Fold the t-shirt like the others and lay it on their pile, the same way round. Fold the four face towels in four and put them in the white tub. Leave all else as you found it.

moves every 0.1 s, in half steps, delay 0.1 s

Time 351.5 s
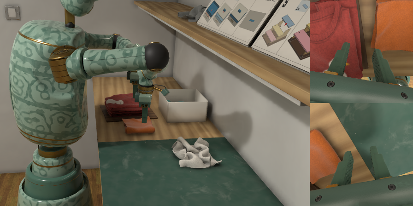C521 R502655583500600500489500401031e504569514 L490651646500600502491502400040e464595710

R517492430498516501503 L516524411511486499500e574506407
R516492432498516501500 L518528407513486500500e570506398
R518494434498518499500 L517532409513488500500e559510395
R519496437500518500500 L515536415511488499500
R516496440500518500500 L514540425511488499500
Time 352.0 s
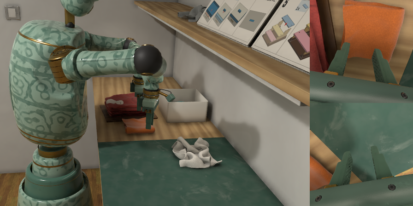C521 R508653564500600500473500404034e497569497 L495658623499599514503514401040e482597684

R514496446500518500500 L512546441511486499500
R514496454498516499503 L508548459511488499500
R513498462498512499500 L504554478506492500500
R511498472500510500500 L500558492502496499500
R506498481 L498554499e489546495
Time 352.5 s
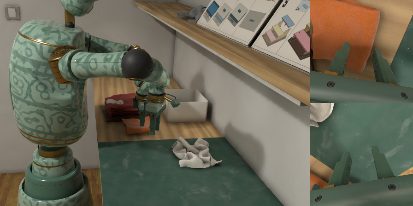C521 R512653552500600500460500408037e490570488 L497672611496597522513523404040e484604668

R504500487498504499500 L498544501
R502500492 L499526502
hold
hold
hold
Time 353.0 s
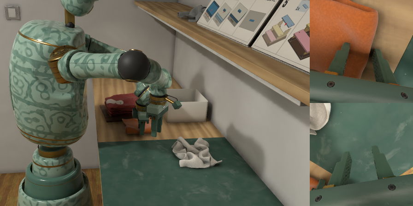C521 R513653549500600499458499409037e489570487 L497679611497597522514523404040e483609668

hold
L500502500
L500504500
L498504499
L498504499
L500504500
L499504502
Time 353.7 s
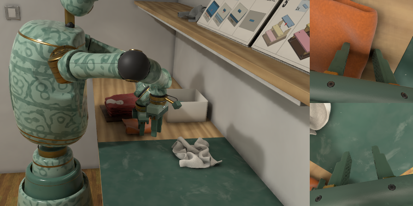C521 R513653549500600499458499409037e489570487 L497680611497597522514523404040e483610667

hold
hold
L500502500
L500504500
hold
hold
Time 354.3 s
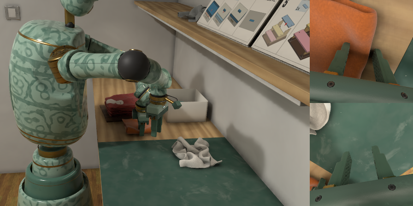C521 R513653549500600499458499409037e489570487 L497681611497597523514523404040e483610667

hold
L499502502500500500500
L499502502502500501500
L499504502504500501500
L500504500504500501500
L499504502504500501496
L498504506
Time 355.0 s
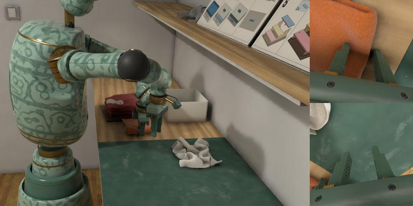C521 R513653549500600499458499409037e489570487 L497681611496597525513526404036e483609666

L498502506502500499495
L500502508
L498502508502500501493
L498504508504500501500
L498504508504500501494
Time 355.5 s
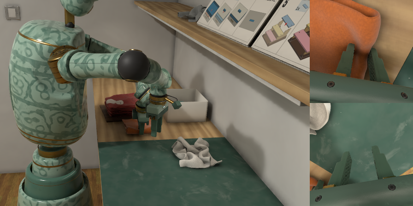C521 R513653549500600499458499409037e489570487 L497681613496596528513528405025e483609666

L500502508504500501500
L499504510504500501494
L499504510504500499500
L497502510506500500494
L497502510508500500500
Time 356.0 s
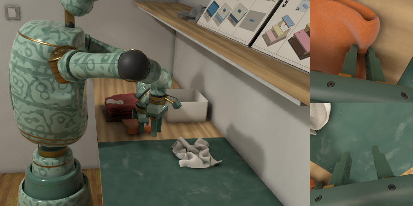C521 R513653549500600499458499409037e489570487 L497680614496595532513532406013e484608665

L500504508508500502494
L498504506506500502500
L499504504504500501495
L499504504502500501495
L499506504500500500495
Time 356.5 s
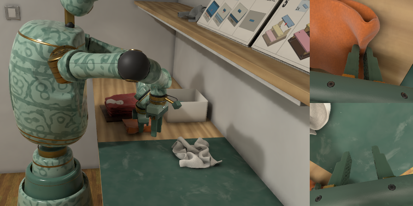C521 R513653549500600499458499409037e489570487 L497680615495593535513536408009e484607663

hold
L499504504
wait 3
L500492508
L498476512
L498460514502502499500
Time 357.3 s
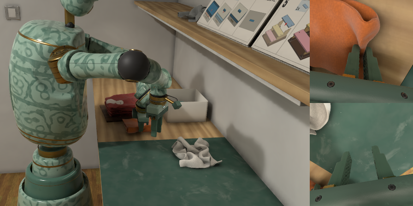C521 R513653549500600499458499409037e489570487 L497678616495594535513535407009e485605664

L497446516
L497436518504500501500
L497432522504502501500
L501430525506508502500e503446518
L506428527508514502500e501448517
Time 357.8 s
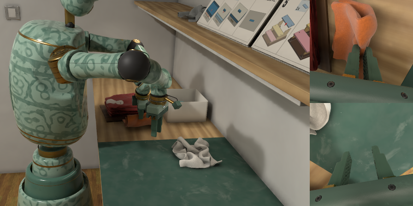C521 R513653549500600499458499409037e489570487 L496661621497593538510538408009e486591669

L512428529508516500500
L518426530508518500500
L522430532508518500500
L524438532508518500500
L523446528509520498500e493470517
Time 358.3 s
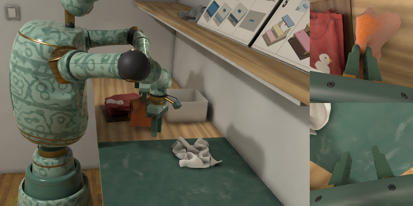C521 R513653549500600499458499409037e489570487 L501643629503590543495544410008e485576674

L520454523509522498500e493478515
L520460523509526497500
L521464521509528497500
L520466518509528497500
L522466517510528495500
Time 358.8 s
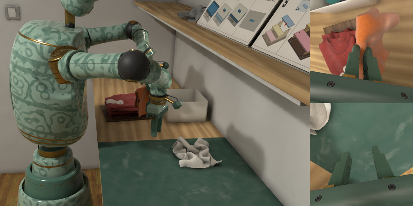C521 R513653549500600499458499409037e489570487 L507633635516586548476550417008e483571679

L523470515510528495500
L521472515509528497500
L521472515509528497500
L521474515510528495500
L524476518510528495500e491498522
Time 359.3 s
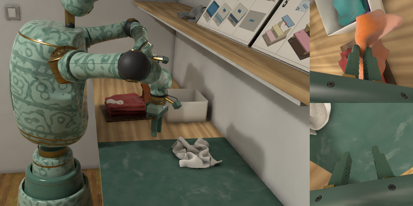C521 R513653549500600499458499409037e489570487 L513625639532581549459558430008e481570683

L524480518509528497500
L524480518507526496500
L525482520508528494500e489516530
L527484523508528494500e486514533
L528486525508528494500
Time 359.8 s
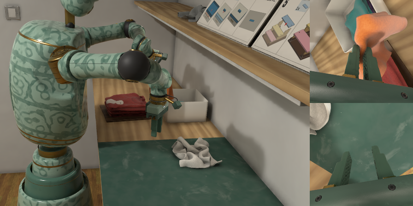C521 R513653549500600499458499409037e489570487 L520620644547576544446565447008e478573691

L529486528507528492500
L531486535507528492500
L535488542507528492500
L537488544505528489500
L539490545505528489500
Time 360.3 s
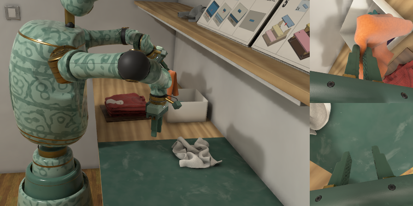C521 R513653549500600499458499409037e489570487 L529617654563570534439571465008e471587703

L540490548507528490500e458560544
L542492546507526490500e460550536
L543496544505524491500
L548496542502520492500
L550498542502518494500
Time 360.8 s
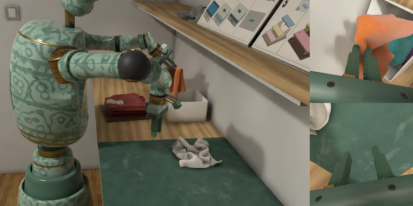C521 R513653549500600499458499409037e489570487 L541616666574564522439577481008e461597713

L551500540501516496500
L548498535501514496500
L540500527501510496500
L530500519501508498500
L516498509
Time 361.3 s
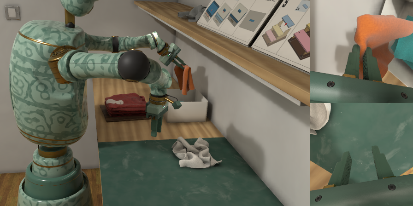C521 R513653549500600499458499409037e489570487 L553616675577562514439579489008e458598715

L505498504
hold
hold
hold
hold
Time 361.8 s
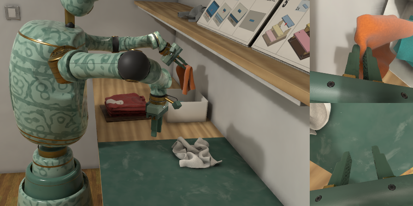C521 R513653549500600499458499409037e489570487 L554616676578562514439579489008e458598715

hold
hold
hold
L498498499501502498500
hold
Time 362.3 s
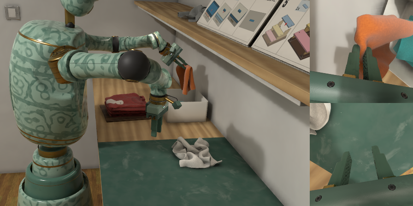C521 R513653549500600499458499409037e489570487 L554616675578561513440579489008e458598715

hold
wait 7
L500500500
L504504499501500502500
L510512501501500504500
L516518503500500506500
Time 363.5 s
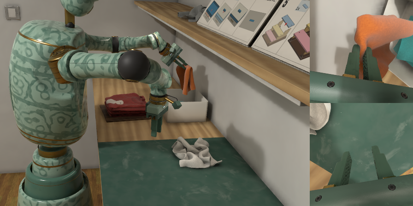C521 R513653549500600499458499409037e489570487 L554617676577562514439578489008e459599715

L522524504498502508500
L526526504497502510500
L530528505499500510500
L534526506500500513500
L538524507498500514500
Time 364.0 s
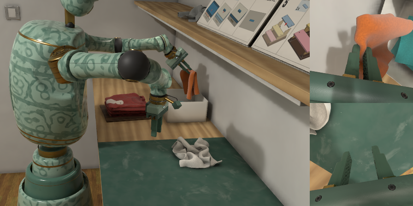C521 R513653549500600499458499409037e489570487 L561624677572569512432573488008e464600710

L540522506497500516500
L540522506497500516500
L532522505497500516500
L522524504497500516500
L508532502497500516500
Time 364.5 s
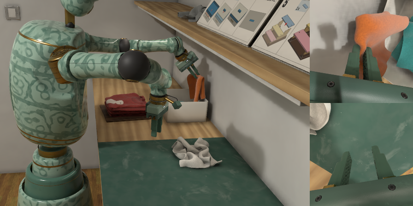C521 R513653549500600499458499409037e489570487 L571630679561579510423562486008e472598700

L498540499497500516500
L488538498497500516500
L480530496497500516500
L468522495498500514500
L456516493498500514500
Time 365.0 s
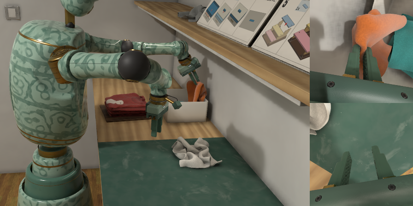C521 R513653549500600499458499409037e489570487 L569640678549587508415550485008e474600698

L450514493498500514500
L452516492498500514500
L456522493497500516500
L459526492497500516500
L462530495497500516500
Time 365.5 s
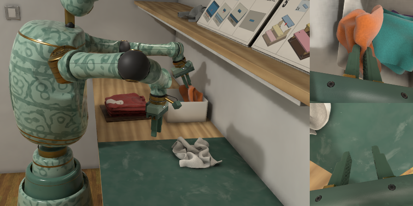C521 R513653549500600499458499409037e489570487 L558645676539592507409539484008e470602702

L464532495497500516500
L466532494497500518500
L466534494497500516500
L469534493497500516500
L470536495497500516500
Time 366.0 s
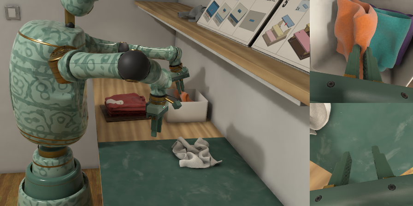C521 R513653549500600499458499409037e489570487 L549654675526597504405526483008e469605703

L472536496497500516500
L472536496497500516500
L474532496498500514500e501504498
L475530494498500514500
L480524496498500512500
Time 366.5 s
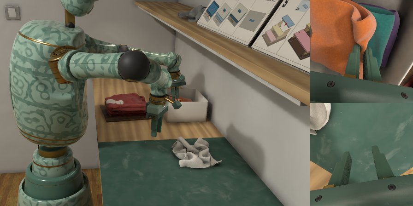C521 R513653549500600499458499409037e489570487 L542663674513599502402513483008e468607702

L486518498497500510500
L492510500498500506500
hold
hold
L498500499
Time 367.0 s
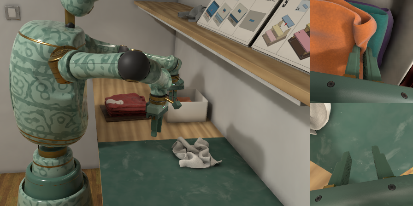C521 R513653549500600499458499409037e489570487 L539667673507600501402508483008e469608701

L498500499500500500510
L496498499499500504505
L492496500500500506500
L492496500500500506506
L490498499
L490496499499500504500
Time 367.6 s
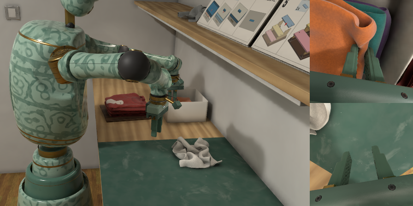C521 R513653549500600499458499409037e489570487 L538666673504600501402504483020e469608701

L490496499498500506500
L492496498
L494494498
L496486501
L498476499
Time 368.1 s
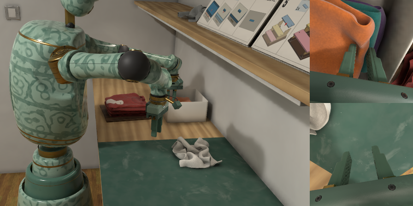C521 R513653549500600499458499409037e489570487 L536665673501600500401501483020e469607702

L500460500
L504446499
L506434500
L506430500
L506436502
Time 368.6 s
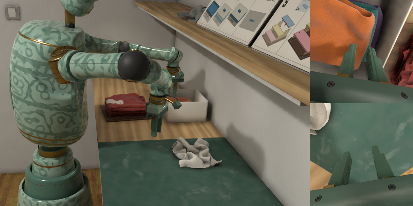C521 R513653549500600499458499409037e489570487 L537652673502600500401502483020e470599703

L504450501
L502474501
L500492500
hold
hold
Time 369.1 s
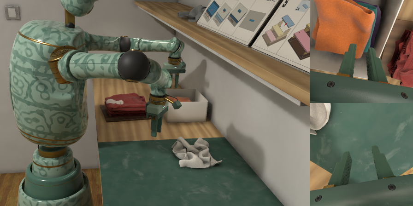C521 R513653549500600499458499409037e489570487 L538644673501600500401501483020e471596703

B498498500
B493492498
B485483497
B478475495
L495494494 B473469494
B470467494
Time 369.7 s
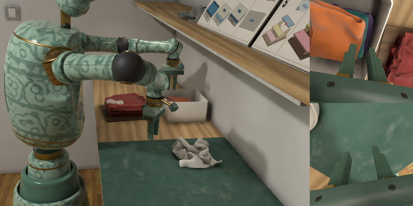C521 R506653539500600499457499410037e481570474 L533644662501600500401501484020e466596690

B469466494
B472469494
B477474495
B483481496
B491490498
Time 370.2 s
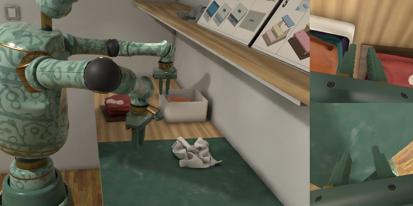C521 R494653518500600500455500411037e468570456 L523644641501600500401501486020e457596672

hold
hold
hold
hold
hold
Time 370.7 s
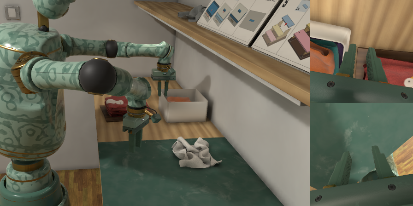C521 R493653517500600499455499411037e467570455 L522644639501600500401501486020e456596671

hold
R506500502 L499502489499494498500
R510500501500502500500 L495504475497488495500
R516500503500504500500 L494508463498480491500
R521500506500504500500 L494510457497476489500
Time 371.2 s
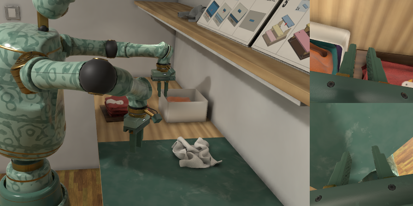C521 R494653517499600499454499411037e468570456 L522645636504600499402504480020e456596671

R525502506500504500500 L494514450497472489500
R527502506501506498500 L493514446495470488500
R527504506501506498500 L494514444496468486500
R529504507500506500500 L493516446496468486500
R529504507500506500500 L495516448496468486500
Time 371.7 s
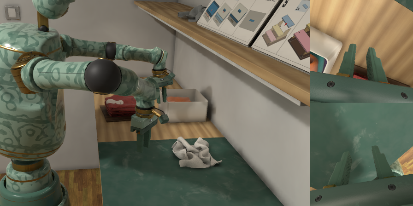C521 R502654519500600500450499413037e472571460 L520649622516599499412514454020e457599670

R529504507501506498500 L497516449496470486500
R527504506501506498500 L497516449496470486500
R527504506500506500500 L498516451496470486500
R529506507500504500500 L499516454495468488500
R529506507501504498500 L501518454495468488500
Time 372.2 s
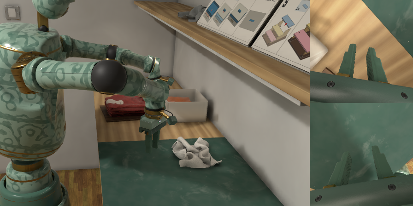C521 R510655521499600500445499416037e475572464 L520654609527596502431521431020e460602664

R527506506501506498500 L505516456496470486500
R529506507501506498500 L505516456494472486500
R529506507502506499500 L505518456490472484500
R529506509502508499500 L504520457486472483500
R529508509503508497500 L506518458486472483500
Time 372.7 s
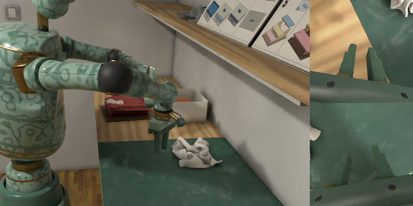C521 R518657522500600501441501419037e478574468 L522659597538592505456523413020e463606656

R529510509501506496500 L506518458486474483500
R529510507501506496500 L506520458486474483500
R531510509502508499500 L506520458486474483500
R531512509502508499500 L506520460486472483500
R531512509503506497500 L507520462486472483500
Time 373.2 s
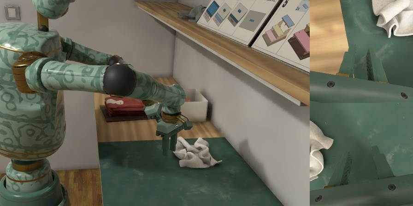C521 R526660525502600503435503424037e481578473 L524664586550586506483516403020e464613647

R529512509503506497500 L507522462486474483500
R529512509501508496500 L505520462486474483500
R527512508501506496500 L504520466488476484500
R525510508502506499500 L505518470489478486500
R521508506502504499500 L505514476491482489500
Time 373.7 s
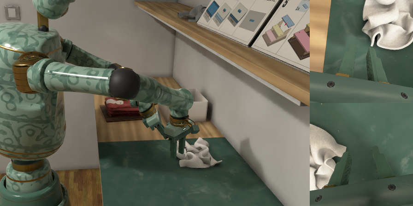C521 R533664527504600504431506428037e483582478 L526670576560579509509505401020e463620636

R515506505501504498500 L503510484492486491500
R508502502 L500506492
L499502498499498498500
hold
hold
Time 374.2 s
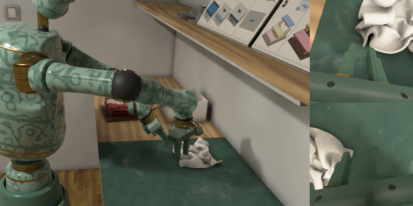C521 R536665528505600505429507430037e484583480 L526672573563577511518500402020e462622633

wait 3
R498498499
hold
hold
L500504500
L502510499
L504516499
L506518500
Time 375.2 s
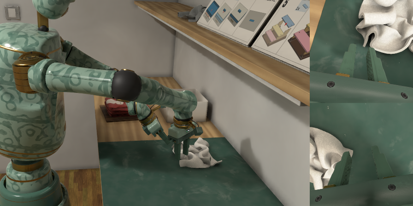C521 R536665528505600505429507430037e484583480 L527674573563577511517500402020e462623632

L510520503e502498492
L512518502
L518512503
R498500499 L522510504
L522506504
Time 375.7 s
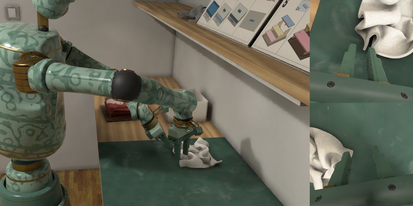C521 R536665528505600505429507430037e484583480 L531679574563577511518500402020e462622630

L519504506
L517502507
L511500505
L506500502
hold
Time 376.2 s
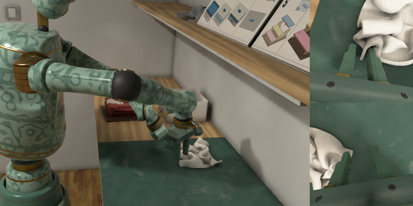C521 R536665528505600505429507430037e484583480 L535680575563577511517500402020e463622629

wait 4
L498498499
hold
hold
hold
L498498499500500500493
hold
hold
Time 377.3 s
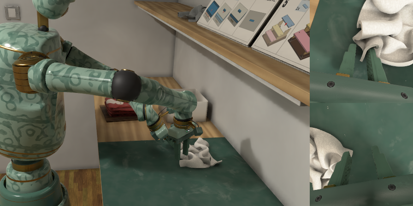C521 R536665528505600505429507430037e484583480 L535680575563577511517500402013e463622629

hold
L500500500500500500495
hold
hold
L498498499500500500495
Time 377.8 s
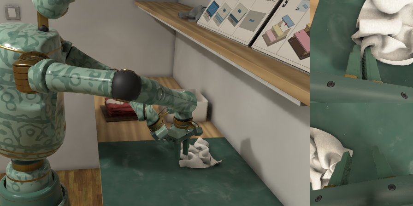C521 R536665528505600505429507430037e484583480 L535680575563577511517500402006e463622629

hold
hold
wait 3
R499498502 L497496503503504503500
R501500504 L496492505507510506500
R500500508500502500500 L495488509510514509500
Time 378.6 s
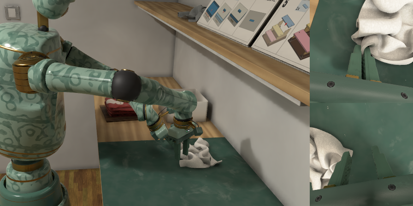C521 R536665528505600505429507430037e484583480 L535679575562577511515502401003e463621630

R499502510 L494486513511518512500
R499502510500504500500 L492484514512522514500
R500502513 L492486514514524515500
R500502513501504498500 L493486515514524515500
R500502513 L493488515514524515500e509476513
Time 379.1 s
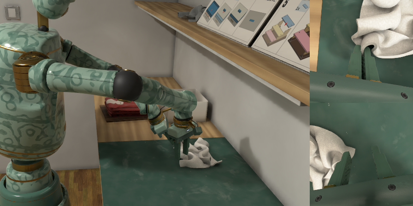C521 R536666531505600505428507431037e485583482 L533676579555583509496513401003e465617634

R500502513500504500500 L492490514512526514500
R500502513 L493490515511528514500
R500502513500504500500 L493490515509528513500
R500502513500504500500 L493490515509528513500
R502502515500504500500 L493492515509528513500
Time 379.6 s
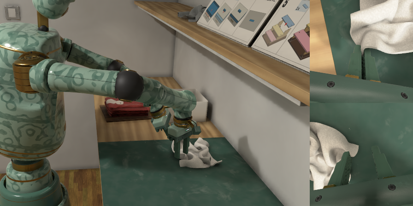C521 R537667534505600504425507434037e486584485 L532673583546589505470521407003e466612639

R502502515500504500500 L493492515509528513500
R502504513501504498500 L493492517509528511500
R500504513501504498500 L493494517507528511500
R500504513500504500500 L493496515507526512500
R502502513500504500500 L493496515507522511500
